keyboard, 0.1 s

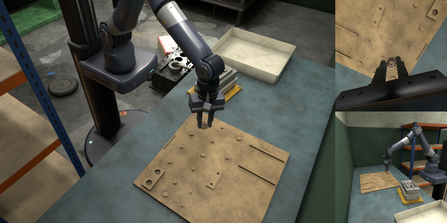R 134 669 564, 3 99 -15, -99 0 -15, 26. Base. Camera 811, 0 73 68, 100 0 0

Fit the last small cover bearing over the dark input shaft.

> d8 r3 w22 x26
